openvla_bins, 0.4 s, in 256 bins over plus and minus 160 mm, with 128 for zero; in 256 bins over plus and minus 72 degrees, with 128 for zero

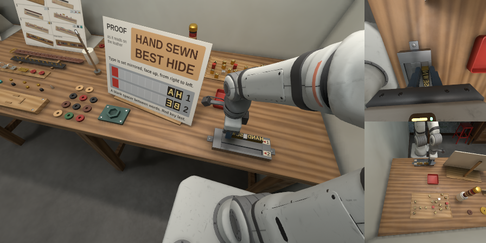R 170 38 581, 10 58 81, 23 -81 55, 25. Base. Camera 541, 0 -56 -83

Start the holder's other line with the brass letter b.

129 125 124 128 128 128 75 128 128 128
